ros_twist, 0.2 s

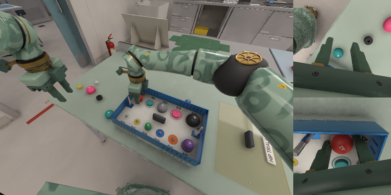R 523 98 54, 0 -1 -100, 100 -8 0, 45. L 411 353 162, 1 0 -100, 100 8 1, 36. Base. Camera 192 11 456, 64 9 -76, 14 -99 0

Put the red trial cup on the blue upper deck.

right_twist: {linear: {x: 0.000, y: 0.000, z: 0.000}, angular: {x: 0.00, y: 0.00, z: 0.00}}
right_gripper: {position: 0.052}
left_twist: {linear: {x: 0.000, y: 0.000, z: 0.000}, angular: {x: 0.00, y: 0.00, z: 0.00}}
left_gripper: {position: 0.036}
cmd_vel: {linear: {x: 0.000, y: 0.000}, angular: {z: 0.00}}
